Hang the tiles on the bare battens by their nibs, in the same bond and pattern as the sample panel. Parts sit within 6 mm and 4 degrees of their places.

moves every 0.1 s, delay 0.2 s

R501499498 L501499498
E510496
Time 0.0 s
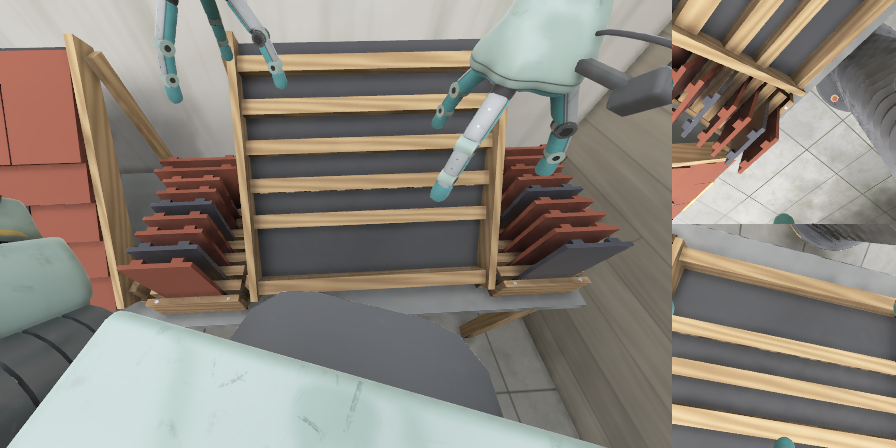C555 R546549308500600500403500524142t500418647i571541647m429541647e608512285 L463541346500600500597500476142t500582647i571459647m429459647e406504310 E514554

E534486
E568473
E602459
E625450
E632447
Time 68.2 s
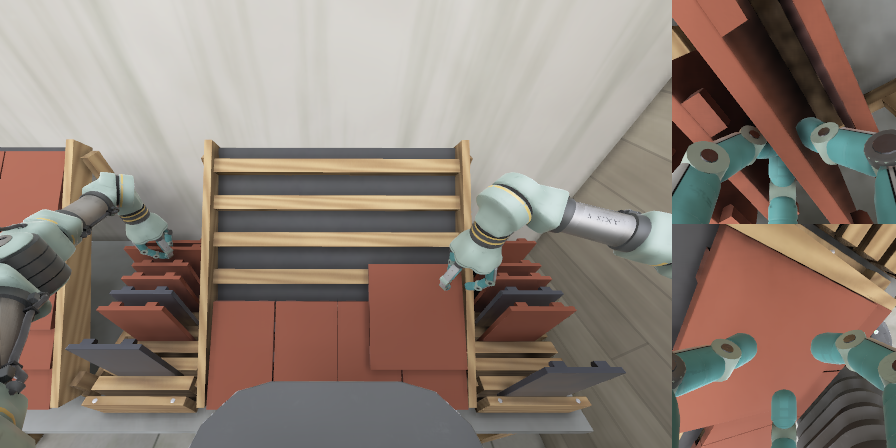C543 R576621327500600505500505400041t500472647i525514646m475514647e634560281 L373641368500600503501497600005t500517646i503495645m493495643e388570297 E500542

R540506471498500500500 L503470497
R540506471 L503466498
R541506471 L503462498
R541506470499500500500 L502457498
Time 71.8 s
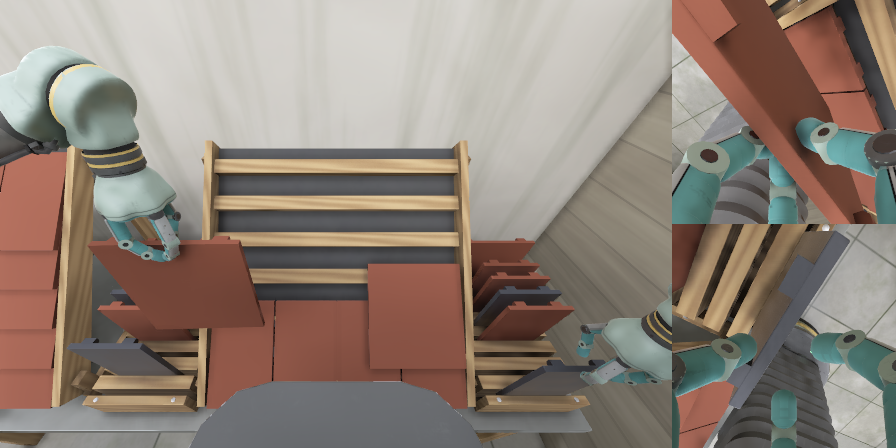C543 R632635288500600499500499400041t500472647i525514646m475514647e648554223 L432581315499599486500514599005t500517646i503495645m493495643e375540284 E500542

L539528489496500499500e523521528
L530525492
L522522495497500499500
L514517498
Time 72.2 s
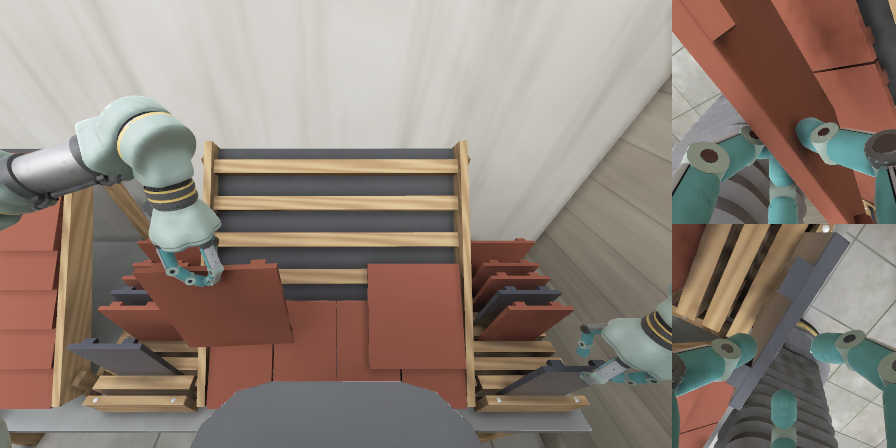C543 R632635288500600499500499400041t500472647i525514646m475514647e648554222 L447593310499598482501518598005t500517646i503495645m493495643e384549295 E500542

L508512500
L503506500
hold
hold
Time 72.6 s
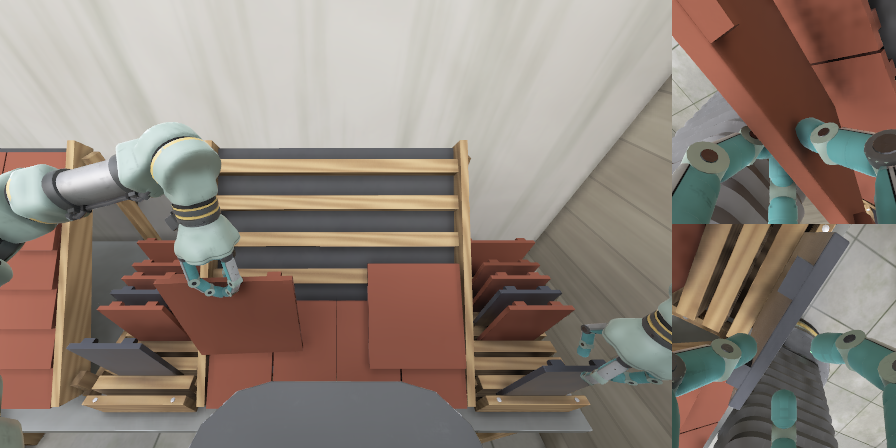C543 R632635288500600499500499400041t500472647i525514646m475514647e648554222 L451599310500598480500520598005t500517646i503495645m493495643e386553298 E500542

hold
L500494499
hold
hold
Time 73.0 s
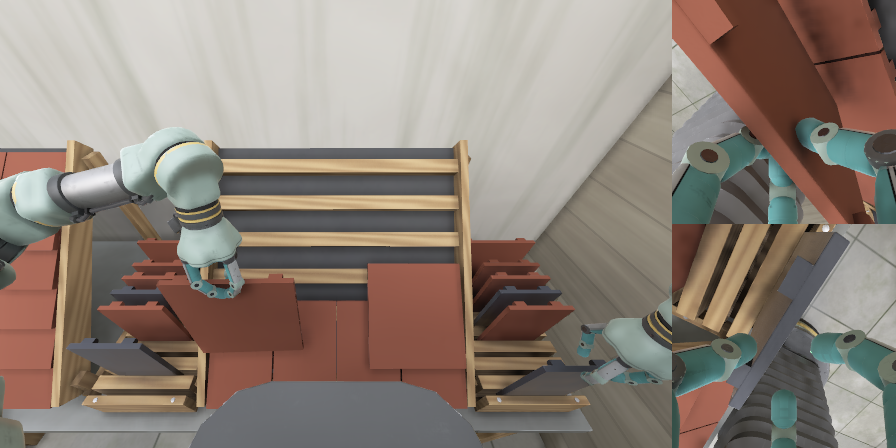C543 R632635288500600499500499400041t500472647i525514646m475514647e648554222 L451600310500598480500520598005t500517645i503495645m493495643e386554298 E500542

L500494499499500500500
hold
R500499500
hold
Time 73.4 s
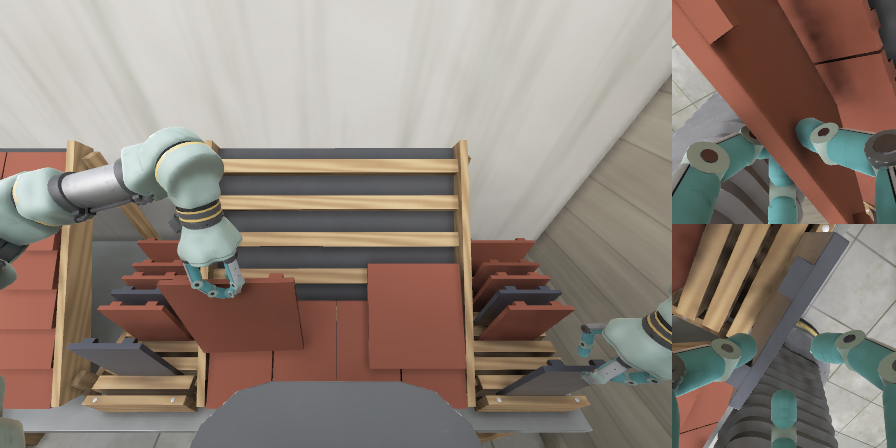C543 R632635288500600499500499400041t500472647i525514646m475514647e648554222 L451600310500598480500520598005t500517645i503495645m493495643e386554298 E500542

hold
hold
hold
R501500498t500505500i496498500m504498500 L499497499
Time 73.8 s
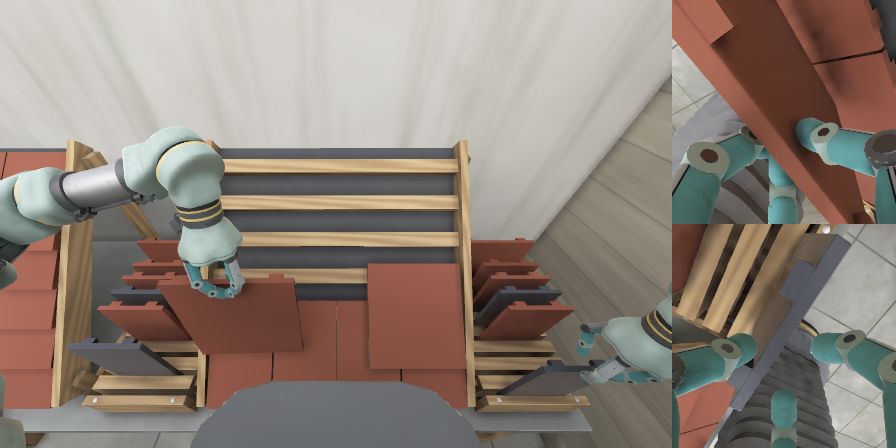C543 R632635288500600499500499400041t500472647i525514646m475514647e648554223 L451599310500598479500521598005t500517645i503495645m493495643e386554298 E500542

R501502499 L498500499i472519471
R501505498t500504500i496498500m504498500 L497507499500500499500
R500509499t500503499i496498499m504498499 L497512500
R500512498t500508497i490494496m510494496 L497516505
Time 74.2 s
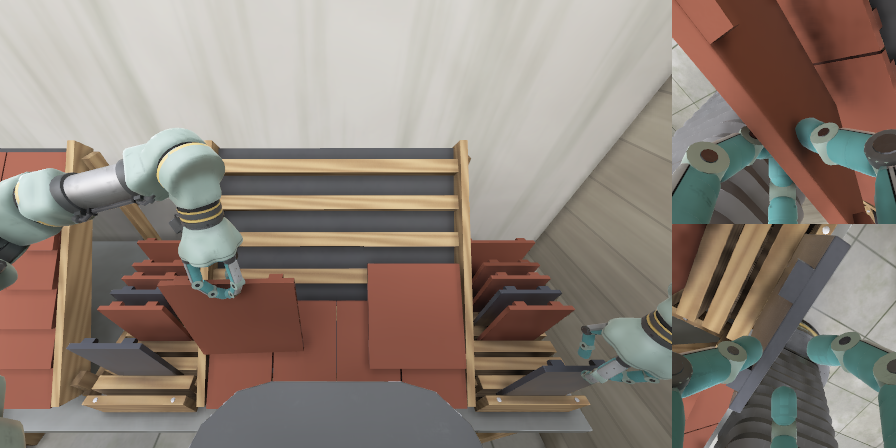C543 R633635288500600499500499400033t500476647i522513647m478513647e648554223 L451600310500598479500521598005t500517645i503495645m493495643e386554298 E500542

R500515499t500502499i498499499m502498499 L497517511501500499500
R500516499t500498501i502501501m498501501 L497515520502500499500
R499517499 L498512528504500499500
R499515499 L498510534506499500500
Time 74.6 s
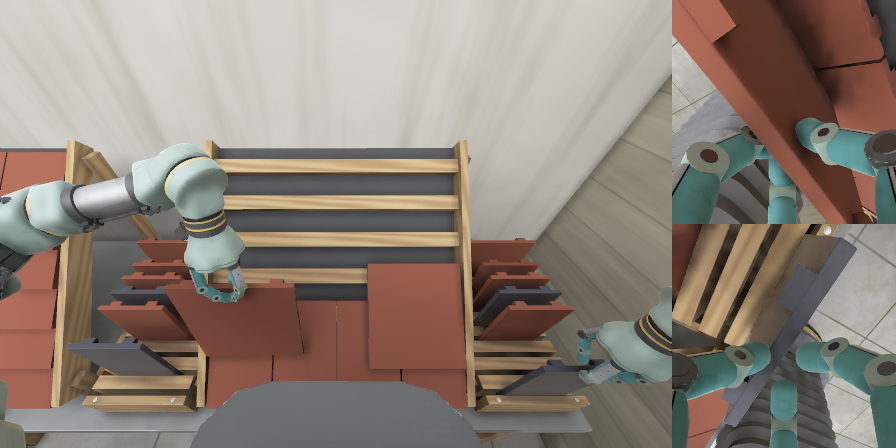C543 R633639288500600499500499400021t500480645i516509645m484509645e648555224 L451607312501598479501521598005t500517645i503495645m493495643e386558298 E500542

R499514498 L499511537507500500500
R500510499 L498513538507500500500i472519472
R500506499 L498515538507500500500
R500503499 L498517537507500500500
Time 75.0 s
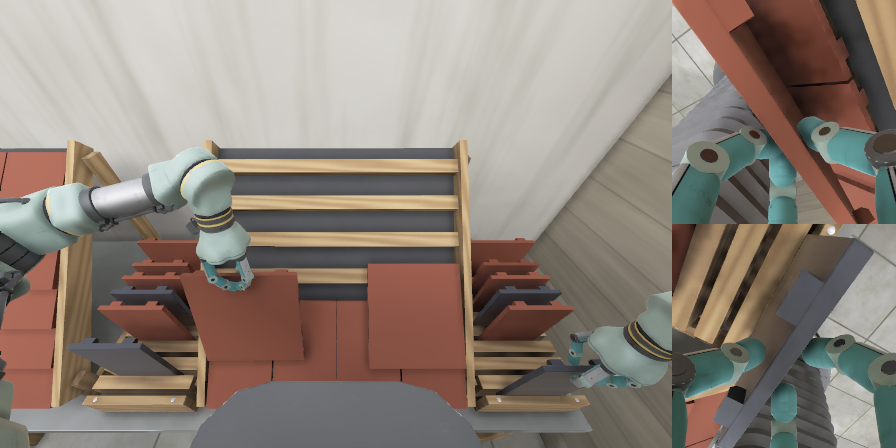C543 R633645288500600499500499400028t500478646i519511646m480511646e648556227 L450612324501599484501515599005t500519647i503496645m493496643e388560300 E500542

L498517535508500500500t500471482
L498518532508500500500
L497518529508500500500
L498517525509500500500
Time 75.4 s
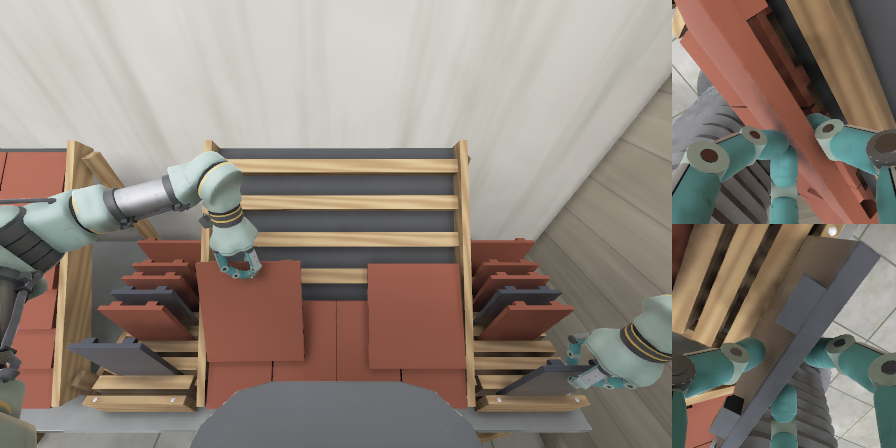C543 R633646288500600499500499400028t500478646i519511646m480511646e648556227 L450619335501599489501511599008t500522648i502495644m493495642e391562302 E500542

L498516522511500500500
L498514518512500500500
L498512514513499500500
L499510510513499500500
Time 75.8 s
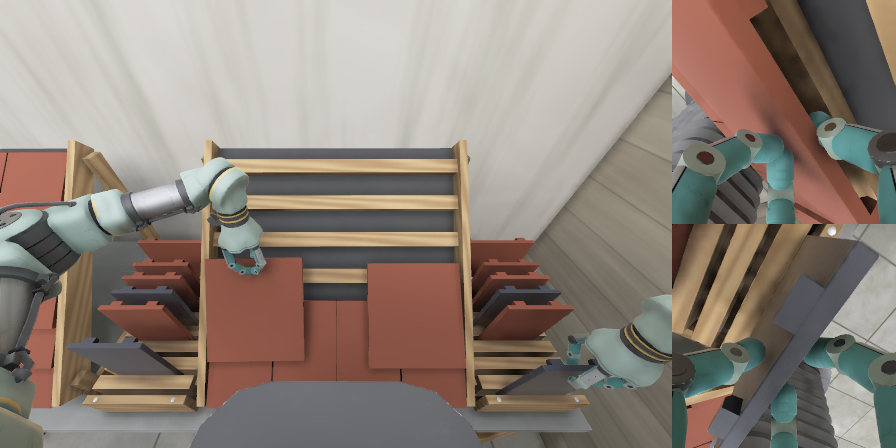C543 R633646289500600499500499400028t500478646i519511646m480511646e648556227 L449625342502600492501508600013t500524649i502491644m493492642e393565304 E500542

L499508507513500500500
L499506504513500500500
L498504503
L498502502511499500500
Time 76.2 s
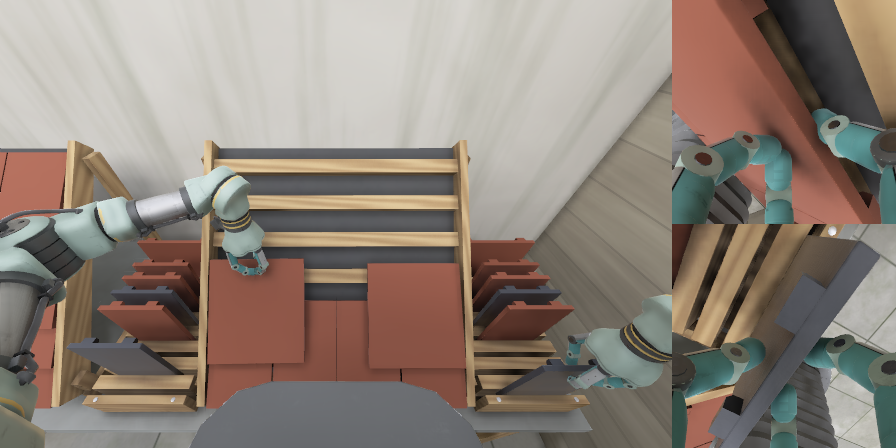C543 R633646289500600499500499400028t500478646i519511646m480511646e648556227 L449629345502600499501501600017t500527649i501489644m492491643e392568303 E500542

L498500501
hold
hold
hold
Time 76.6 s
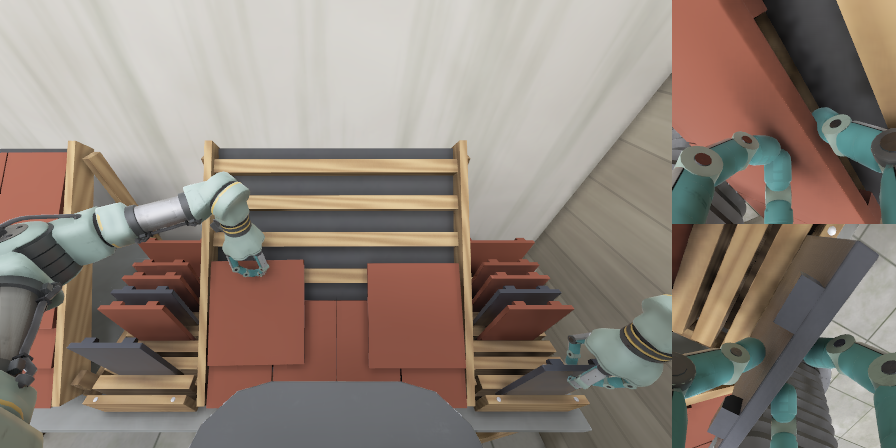C543 R633646289500600499500499400028t500478646i519511646m480511646e648556228 L449630345502600502500498600018t500528650i501489644m492491643e391569302 E500542

Rt500504500i497498500m503499500 L499500502506500500500t500464481i474524474m526519479
Rm503498500 Lt500471485i482518482m517514487
Rt500505500i496498500m504498500 Lt500487493i503506497m499503499
Rt500499500i496498500m504498500 Lt500499497i519497502m486495504
Rt500499500m504498500 Lt500501497i521496503m483494504
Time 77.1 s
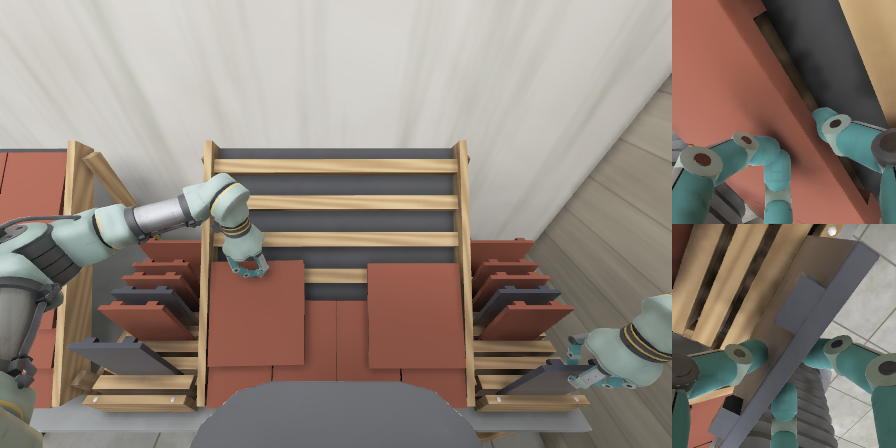C543 R633646289500600499500499400023t500481647i517510646m483510646e648556228 L449630345502600503501497600019t500527650i502488644m492490642e391569302 E500542

Ri496498500m504498500 Lt500503498i522495503m482494504
Ri496498500m504498500 Lt500503498i517497502m489498502
Ri496498500m504498500 Li508500501m497501501
Ri496497500m504497500 Li500502500m501502500
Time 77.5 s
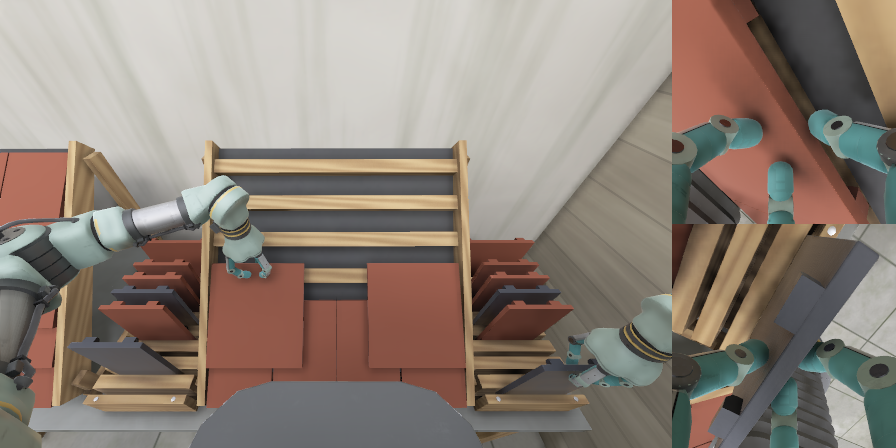C543 R633646289500600499500499400017t500480647i513508646m487508646e648556228 L449630346502600508500492600040t500526646i523484646m475484647e390570302 E500542

Ri496497500m504497500 Lt500505501i496502500
Ri496497500m500499500 Lt500506501
Ri495497500m499500500
Rm501499499 Lt500507502
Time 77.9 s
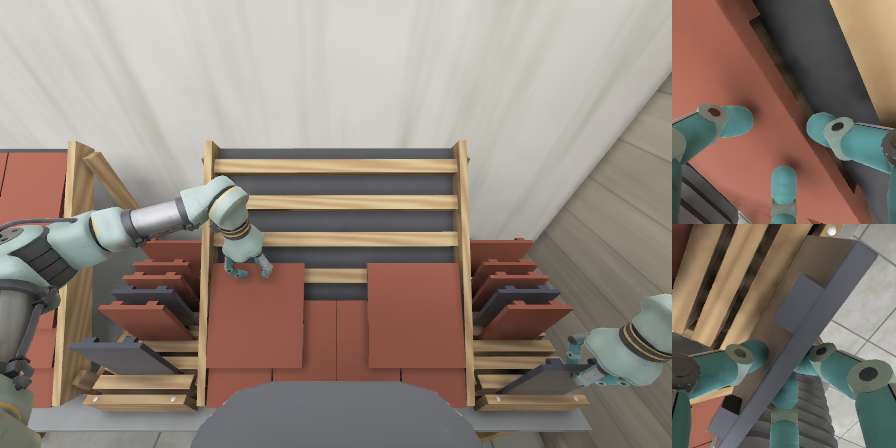C543 R633646289500600499500499400012t500480647i509506647m491506647e648556228 L449630346502600509500491600040t500525645i526485647m475485647e390570301 E500542

Rt500512495i487492491m514491492
Rt500522489i476485479m526485481 Lt500507502
Rt500529483i470481469m531482472
Ri471481471m530482472
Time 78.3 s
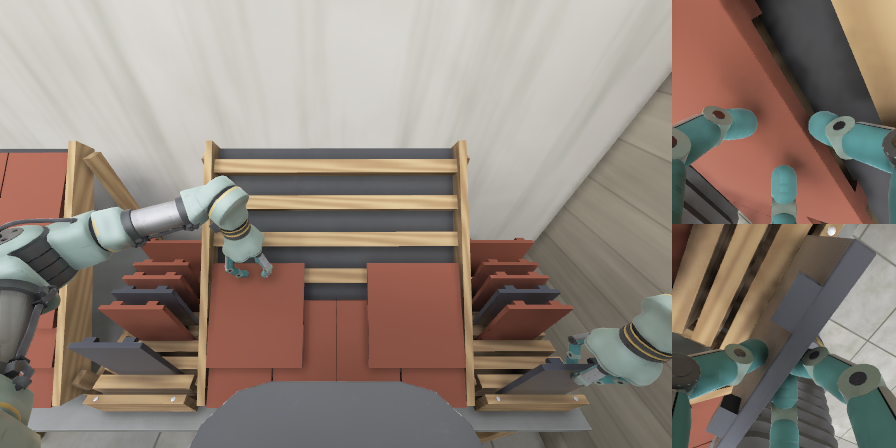C543 R633646289500600499500499400006t500481646i505504647m493504646e648556228 L449630346502600509500491600040t500527646i525486647m475485647e390570301 E500542

R498496500i470482470m530482472 L499499499t500507502
R498493500i470482471 L499496499
R498489500 L499491497
R499483499 L498485495
R499476499 L496480492t500504500
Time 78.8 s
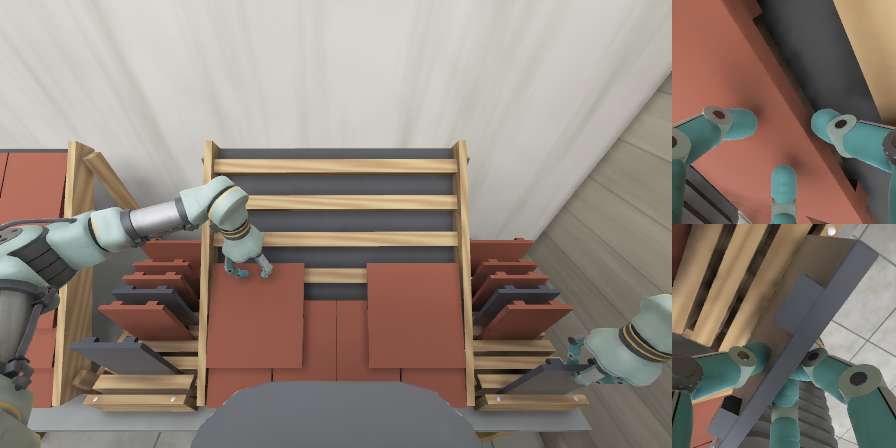C543 R633646289500600499500499400004t500482646i504504646m494504645e648556228 L449629346502600509500491600042t500529647i525486647m475485647e390569301 E500542

R499470498 L493477488
R498460498 L489477486t500496499
R498454498e500497489 L484478485499500500500t500495499
R498448499e499498489 L477484485
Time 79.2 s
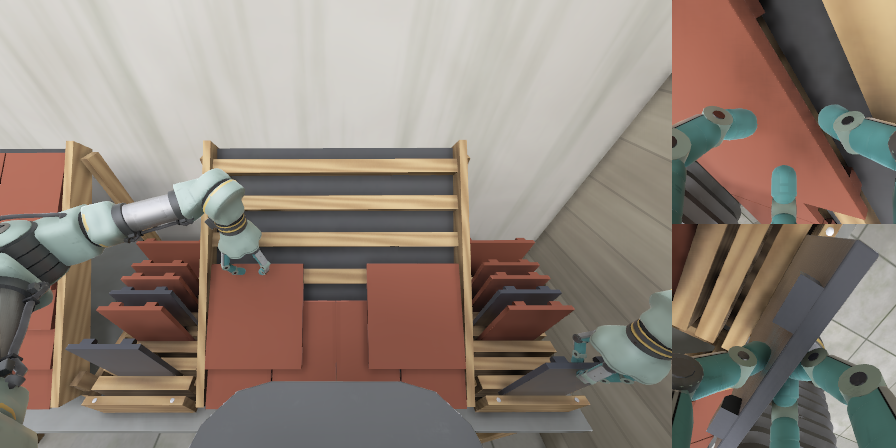C543 R632641288500600499500499400004t500482646i504504646m494504645e647554224 L448624344502600508500492600045t500534647i525486647m475485647e387565299 E500542

R499445499 L471490485t500498500
R499440500 L466497485498500500500
R497437499 L463501485
R494436499 L461503485
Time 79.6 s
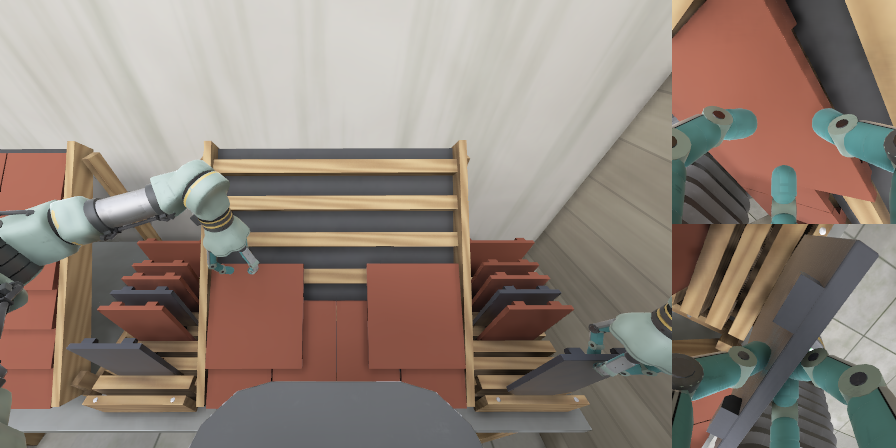C543 R632629288500600499500499400004t500482646i504504646m494504645e647554221 L443619340501600507500493600042t500529647i525486647m475485647e383563296 E500542

R489438500 L460504485
R482443501 L460504485499500501500
R473449503499500500500 L460504485
R464457505 L459505486
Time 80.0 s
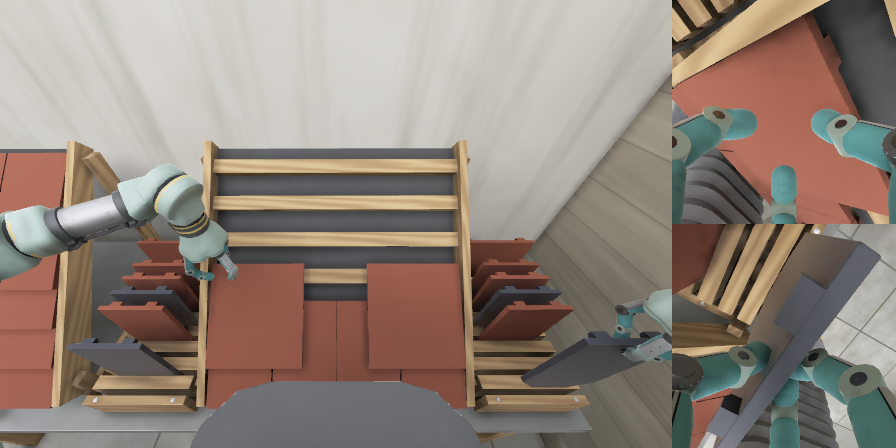C543 R631608289500600499500499400004t500482646i504504646m494504645e647552221 L430620336502600506500494600041t500529647i525486647m475485647e374562285 E500542

R455465507498500500500 L459505487499500500500
R445475509498500500500 L459506488
R437483510497500500500 L459506488499500500500
R430490511497500500500 L459506489499500500500
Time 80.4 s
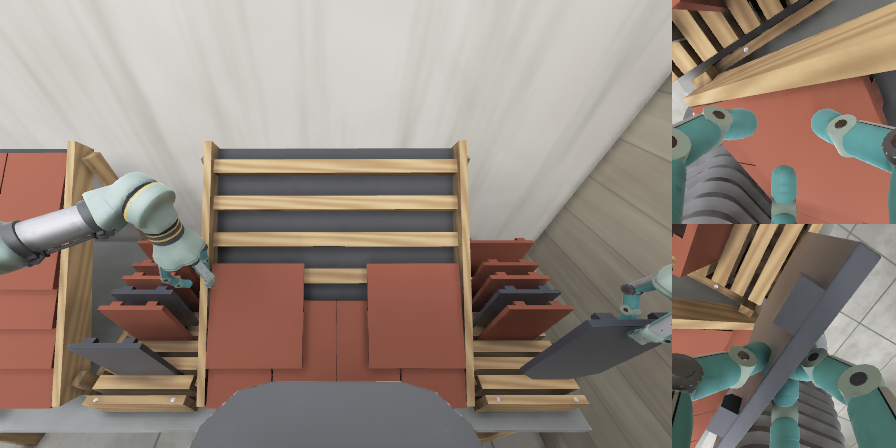C543 R623597290500600498500498400004t500482646i504504646m494504645e648552227 L420622332501600505500495600041t500529647i525486647m475485647e370562279 E500542

R427494511496500500500e489507575 L459507490499500500500e492498483
R425497511 L458507491499500500500e489499476
R424497511496500500500 L458508491
R423497511 L459507491499500500500
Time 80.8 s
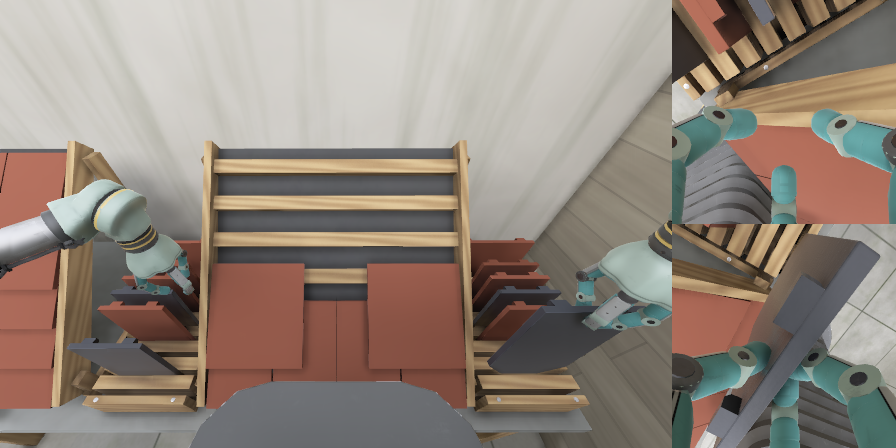C543 R600594294500600494500494400004t500482646i504504646m494504645e646555252 L406624329501600503500497600041t500529647i525486647m475485647e365561268 E500542

R423497511496500500500 L459507491
R424497511 L459507492
R424497511496500501500 L459508492499500501500
R424497511497500501500 L460508492
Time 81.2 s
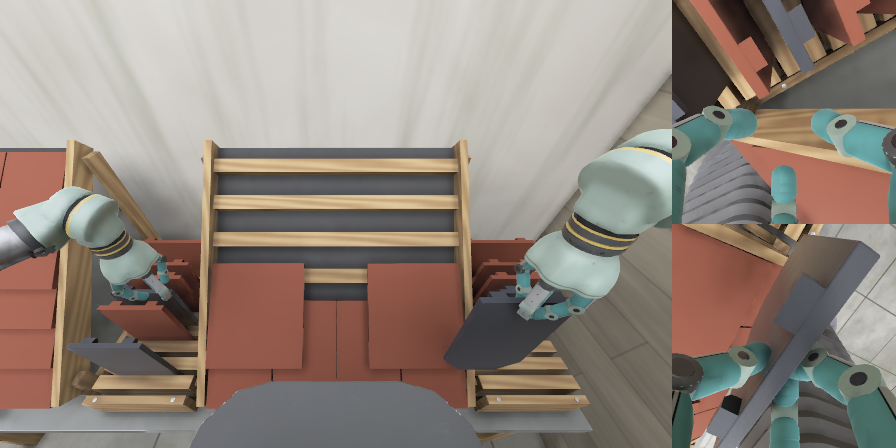C543 R580594298500600491500491400004t500482646i504504646m494504645e639557272 L395626327501600502500498600041t500529647i525486647m475485647e362561262 E500542

R424497511496500501500 L462509492
R425498511 L466509493
R425498511497500500500e429500554 L470511493499500500500
R425499511497500500500e428501546 L477511494e499501499
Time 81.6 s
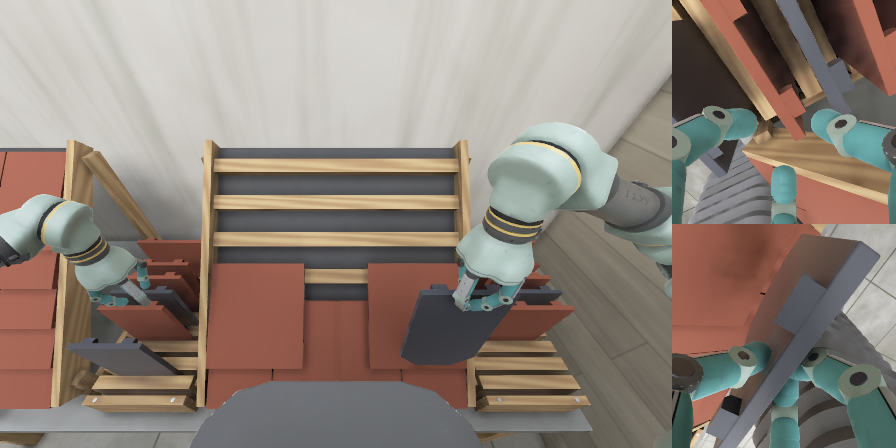C543 R554594302500599487500487401004t500482646i504504646m494504645e615561301 L382629324500600501500499600041t500529647i525486647m475485647e361561255 E500542

R426500511497500500500e428500539 L483510495e500501501
R429501511497500501500e429503532 L490508497e500502501
R433502510497500501500e434503525 L495506498
R440502508497501501500e442504519 Le501503504
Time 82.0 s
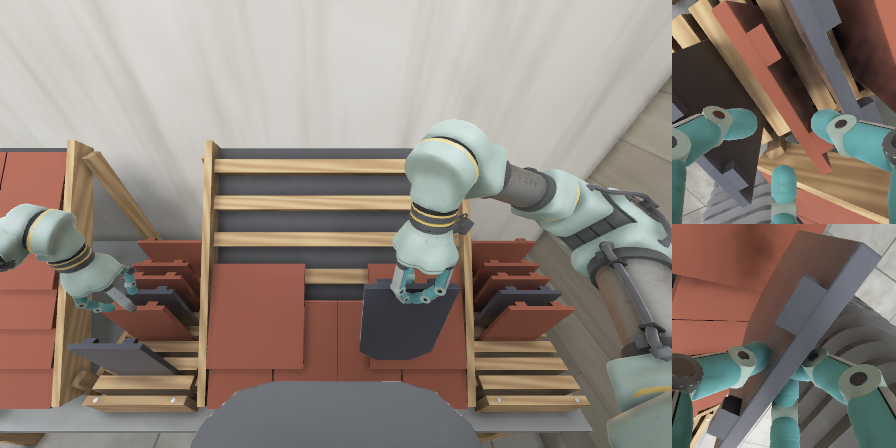C543 R533595305501599484500484401004t500482646i504504646m494504645e599562312 L375633323501600500500500600041t500529647i525486647m475485647e361561254 E500542

R448502506e449503514
R458502505498500500500e458502510
R467502504e465501507
R476500503e477501504
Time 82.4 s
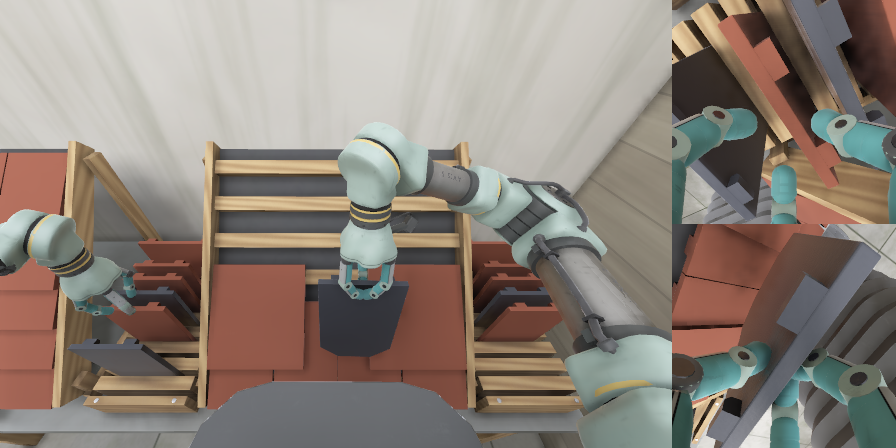C543 R512598309500598480500480402004t500482646i504504646m494504645e576564320 L374636323500600500500500600041t500529647i525486647m475485647e361562254 E500542

R484499501e484499503
Re492499501
R497497499500500501500
hold
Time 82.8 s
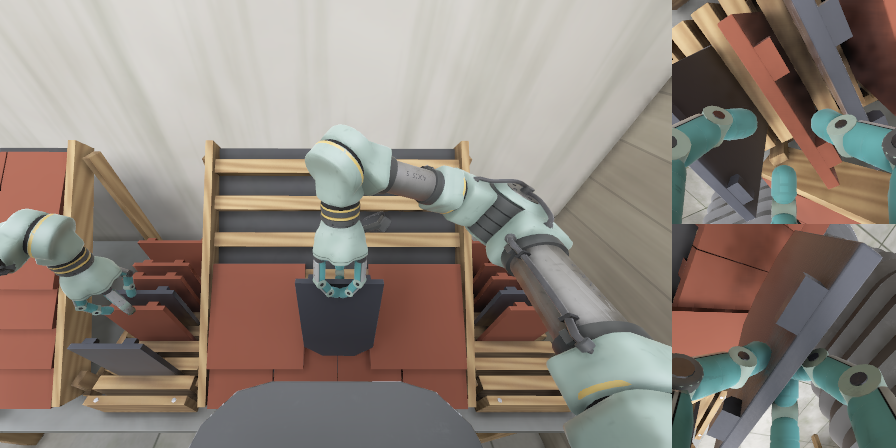C543 R504599310501598479500479402004t500482646i504504646m494504645e570564321 L374635323500600500500500600041t500529647i525486647m475485647e361562254 E500542

hold
L501498498
hold
hold
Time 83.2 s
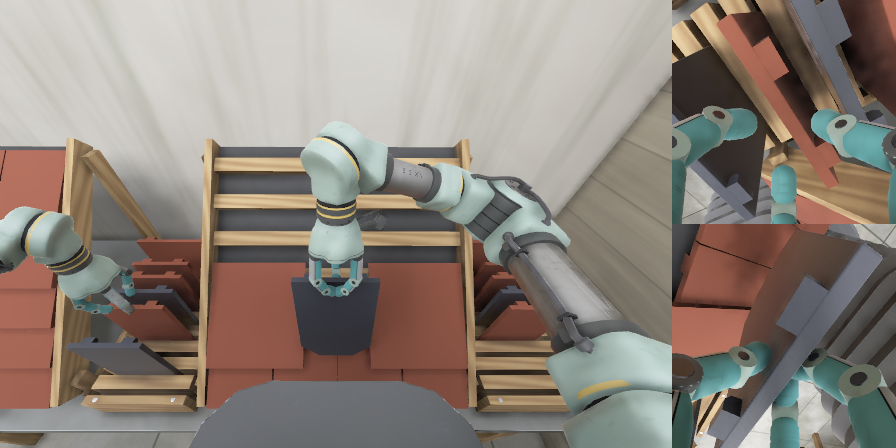C543 R503598310500598479500479402004t500482646i504504646m494504645e570563321 L374634323500600500500500600041t500529647i525486647m475485647e361561254 E500542

hold
R502496498
R503496498
hold
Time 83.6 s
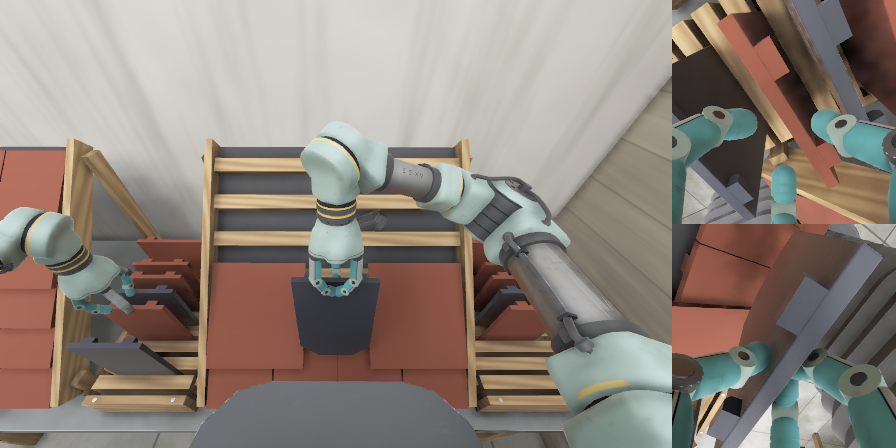C543 R503598310500598479500479402004t500482646i504504646m494504645e570563321 L374634323500600500500500600041t500529647i525486647m475485647e361561254 E500542

L502498499
hold
hold
hold
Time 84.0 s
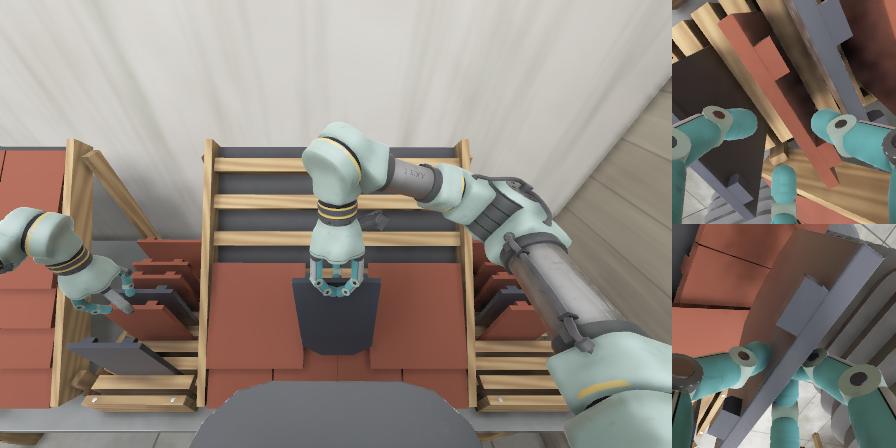C543 R503598310500598479500479402004t500482646i504504646m494504645e570563321 L374634323500600500500500600041t500529647i525486647m475485647e361561254 E500542

R501499499 L500500499t500495500i496502500m504502500
R501502499 L500502499t500494500i495503500m505503500
R502508499 L500505498t500499499i498501499m502501499
R502513500 L500508498t500493497i491505496m509505496
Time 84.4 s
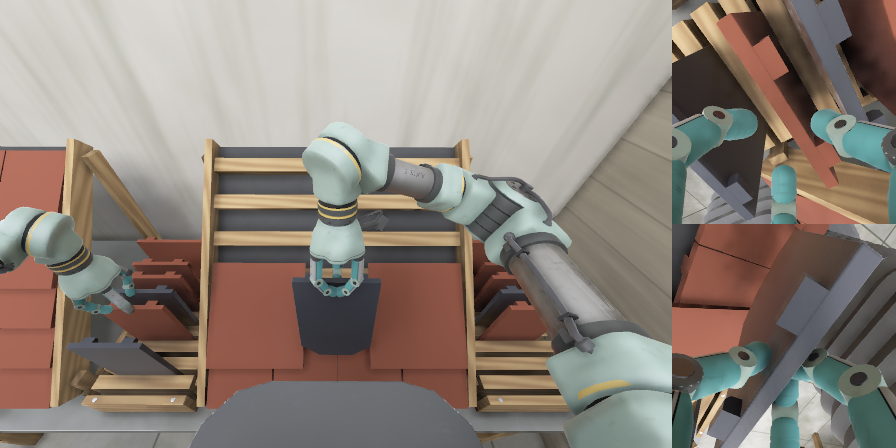C543 R503598310500598479500479402004t500482646i504504646m494504645e570563321 L374634323500600500500500600039t500527647i524486647m476486647e361561254 E500542

R502517505 L501512498t500499500i499500500m501500500
R502518511 L501515499t500495499i494504498m506504498
R502516520502501501500 L501517499t500491497i488507495m512507495
R502513527503501501500 L501516499t500502501i502499501m498499501
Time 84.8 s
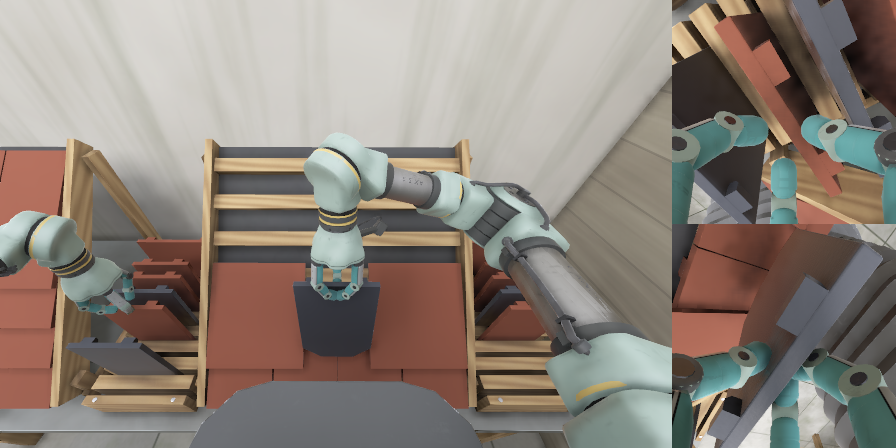C543 R504603310500598479500479402004t500482646i504504646m494504645e571566321 L373637323500600500500500600025t500521645i517490645m482490645e361562254 E500542

R502512532505500500500 L501515499t500505502
R501512536506500500500 L501514498t500507503i510495504m491495504
R501513537507500500500 L501510499t500502501i505498502m496498502
R501516537507500500500 L501506498i502499501
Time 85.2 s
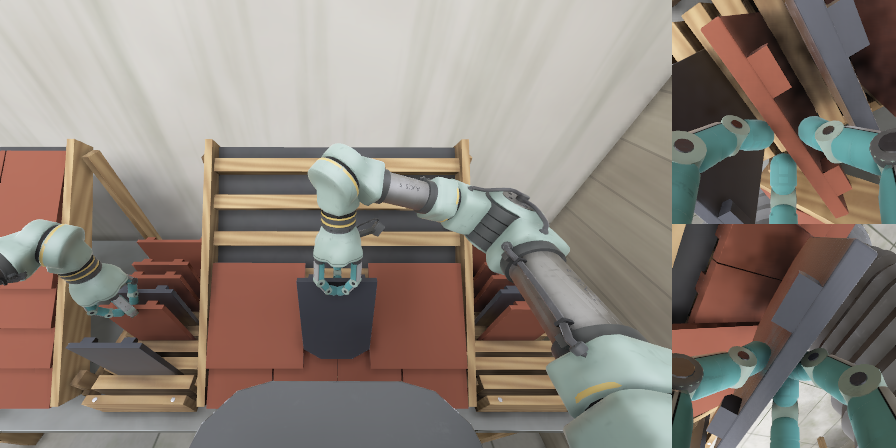C543 R504609319499598482500482402004t500482646i504504646m494504645e572567320 L373643323500600500501500600025t500522646i517490646m482490646e361564255 E500542

R502518535507500500500
R502519534507500500500 L501500499
R502519531508500500500t500531481
R501519529508500500500i471482472m529483474
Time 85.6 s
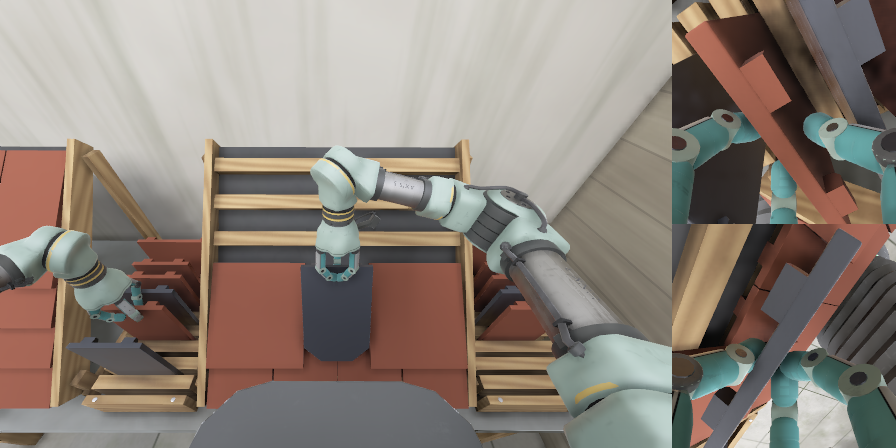C543 R504615331500599487500487401006t500479648i504503645m495503644e571568320 L373646323500600500500500600031t500523647i520488647m480488647e362565256 E500542

R501519525508500500500
R501518522509500500500
R501516518511500500500
R501513515512500501500
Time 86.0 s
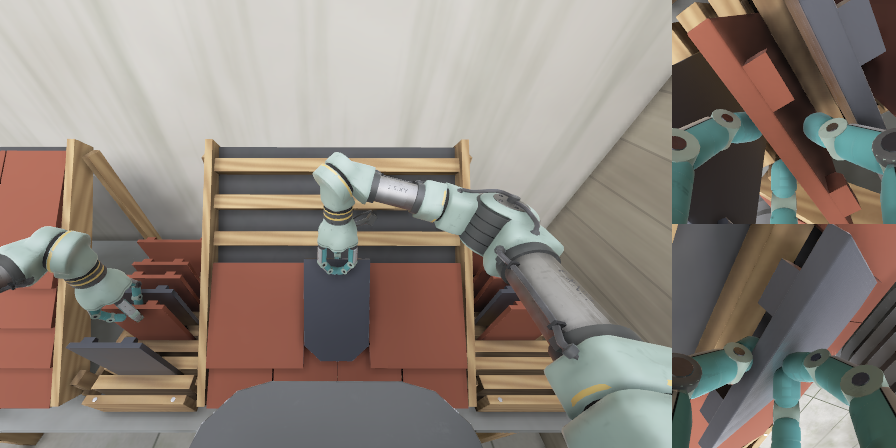C543 R504621340500600490500490400009t500477648i504507645m495506644e570570321 L373646323500600500500500600031t500523647i520488647m480488647e362565256 E500542

R501511512513500501500
R501509509513500500500
R501507507513500500500
R501505505513500500500
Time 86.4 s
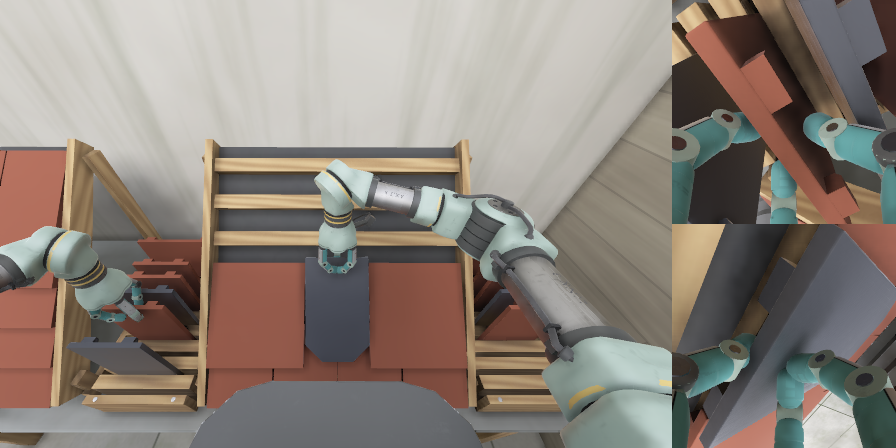C543 R504626344499600495500495400014t500474650i505509645m496508644e570573320 L373646323500600500500500600031t500523647i520488647m480488647e362565256 E500542

R501504504512500500500
R501503503511500500500e503500499
R501503502510500500500
Rt500539478i470475471m529477473
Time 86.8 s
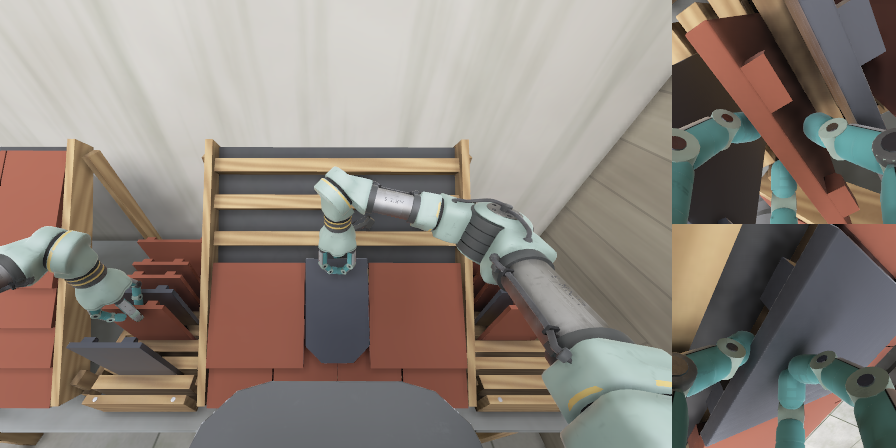C543 R504628345500600501500501400017t500472650i504510645m496509644e570574320 L373646323500600500500500600031t500523647i520488647m480488647e362565256 E500542

hold
hold
hold
hold
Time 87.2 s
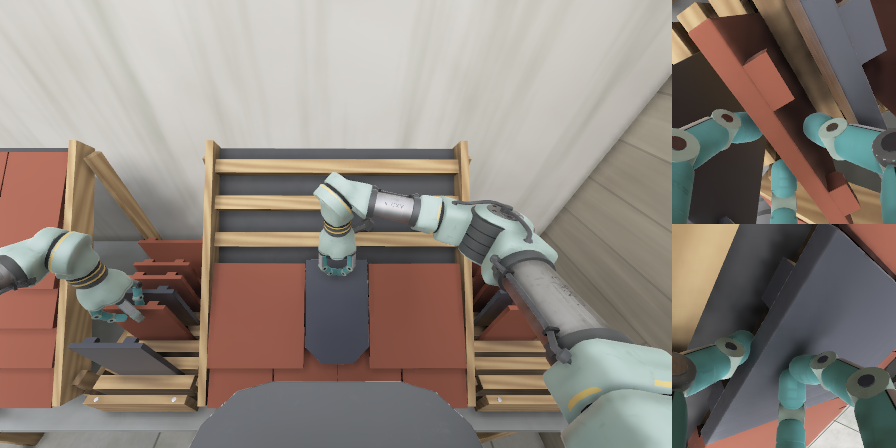C543 R504630346500600504500504400017t500471650i504510646m496509645e571574320 L373647323500600500500500600031t500523647i520488647m480488647e362565257 E500542

hold
hold
L502498500
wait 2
R502501503505500500500t500537480i473479475m526480477 L501498500t500494500i495503500m505503500
Rt500523489i489489490m510490491
Rt500507495i510502499m488500500 Lt500494500i495503500m505503500
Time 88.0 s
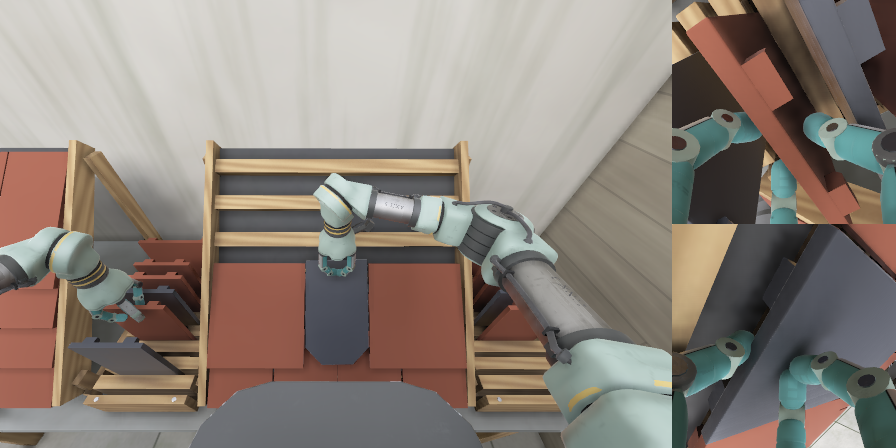C543 R504630346500600505500505400018t500471650i504511646m496510645e571574320 L373646323500600500500500600030t500523647i520488647m480488647e362565257 E500542

Rt500500496i518506501m480504502 L501499500t500494499i495503499m506503499
Ri519505502m478504503 Lt500499499i494503499m506503499
Rt500495499i515501502m485503503 Lm501501499
Rt500493501i506498501m495501501 Li495504500
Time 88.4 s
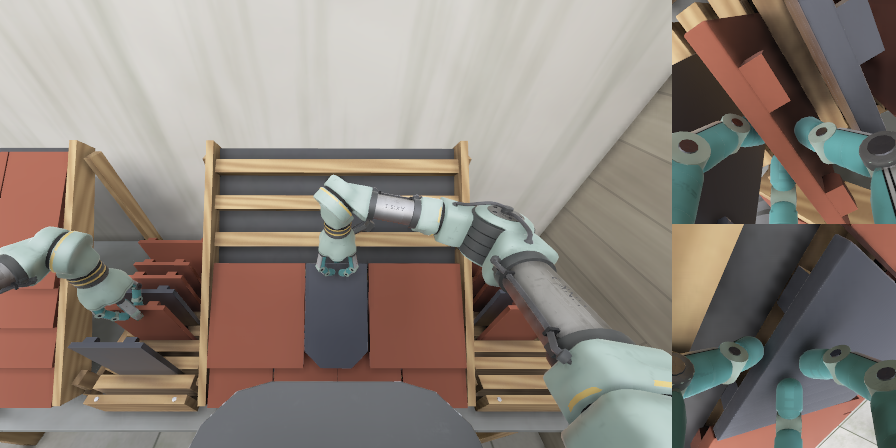C543 R504630346500600508500508400028t500477646i516515645m483512645e571574320 L373646324500600500500500600017t500517647i515491647m486491647e362565257 E500542

Rt500492501m501500500 Lt500499500i495504500
Rt500491502m502500500 Lt500499500i495504499
Rt500491502 Li494505499
Rt500491502 Lt500498499i497503498
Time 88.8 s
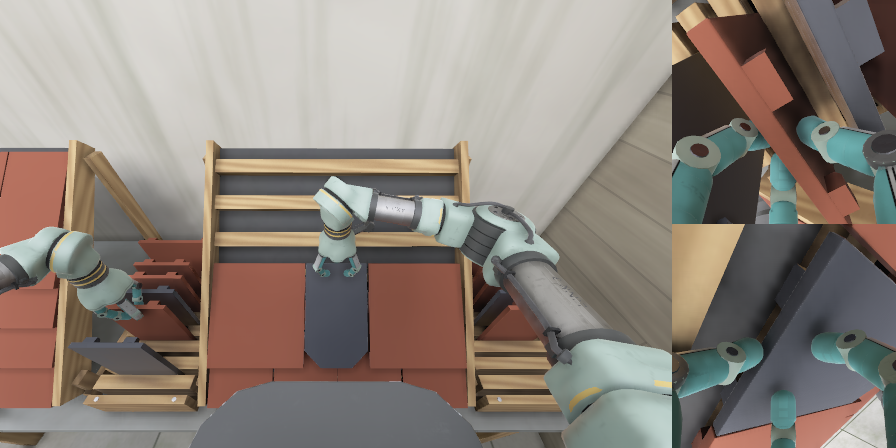C543 R504630346500600510500510400038t500475645i525514647m475514647e571575320 L373646324500600500500500600015t500519647i510493648m487492646e362565257 E500542

Rt500491502 Lt500487494i485510490m513508493
Rt500490502 Lt500477488i473516478m525514483
Lt500471482i468521469m530518475
R502498501t500490502 L502497500i472521473m524517479
R502495500t500490502 L502495500t500472482m524517479
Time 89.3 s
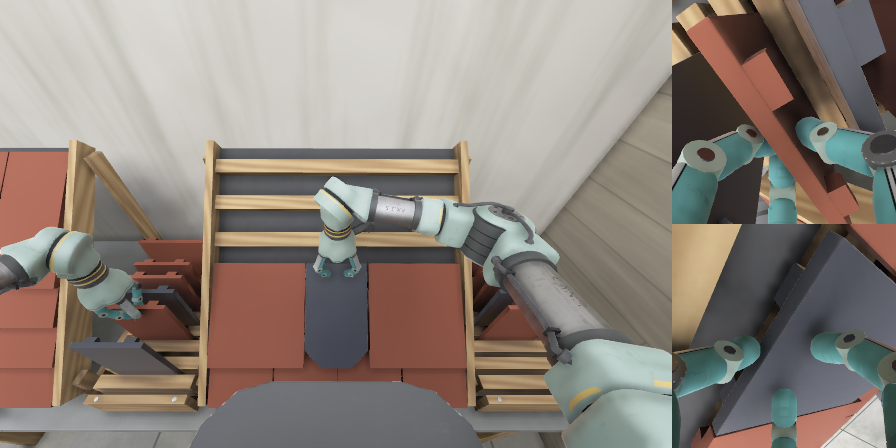C543 R504630346500600510500510400039t500474646i525514647m475514647e572575320 L373647324500600500500500600006t500517646i504494646m492494644e362566258 E500542

R503489498 L502491500t500473483i471520472m526517477
R506483496 L502486500
R512478492 L501479499
R522475487t500497501 L501471499
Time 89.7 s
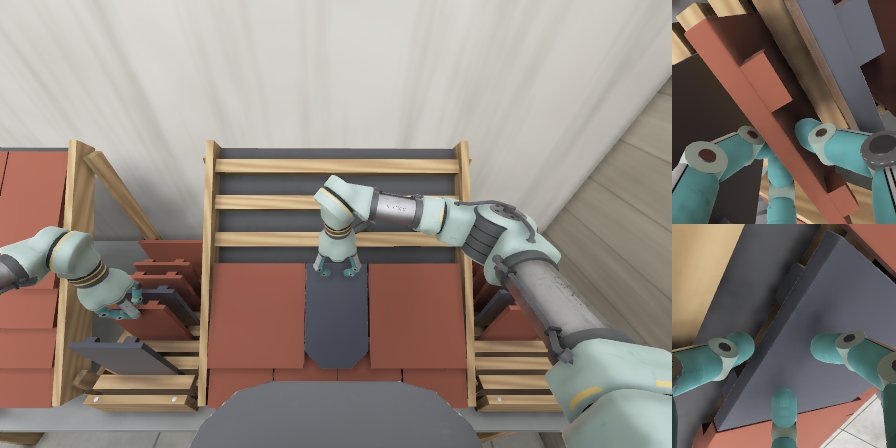C543 R504628346500600510500510400043t500467647i525514647m475514647e573573320 L374646323500600500501500600005t500516646i503494645m493494644e362565257 E500542

R533476483498500500500t500503500 L501464498
R544480482t500507499 L502458497
R555487483498500500500 L502448498
R564495485t500504499 L502442499
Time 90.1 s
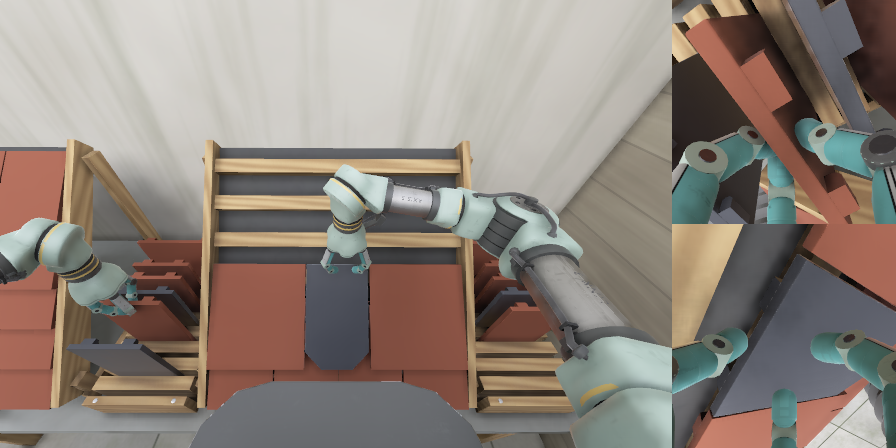C543 R512621342500600509500509400043t500468648i525514647m475514647e581568318 L374638323500600500500500600005t500516646i503494645m493494643e362563254 E500542

R570501486498500500500 L502437500
R573504486 L502435499
R573506486498500500500 L504432498
R574506486 L506430498499500500500
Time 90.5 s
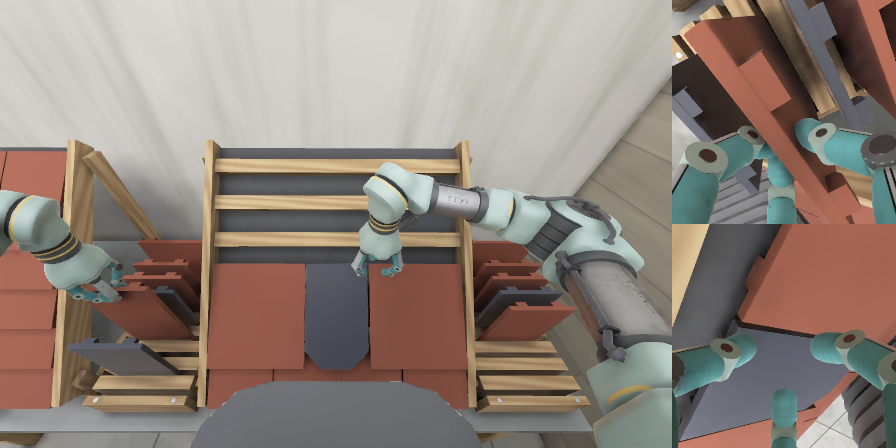C543 R532620338500600507500507400041t500471647i525514647m475514647e599568311 L374621323500600500500500600005t500516646i503494645m493494643e361559253 E500542

R573506486498500500500 L511429497
R574505486 L517428498498500500500
R574505486 L524431498497500500500
R574505486499500500500 L533436499496500500500
